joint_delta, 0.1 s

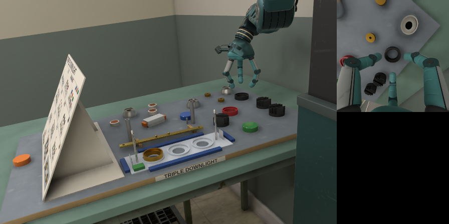R joints 24 30 62 37 -109 70, 502 -114 899, 0 0 -100, 7 -100 0, 60, tips 0 -38 152, 33 19 153, -33 19 153. Torso joints 800. Base. Camera -434 426 1219, 90 -24 -36, -30 -95 -11

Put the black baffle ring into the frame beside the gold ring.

R500500490498510496500t500500500i500500500m500500500 B500500500
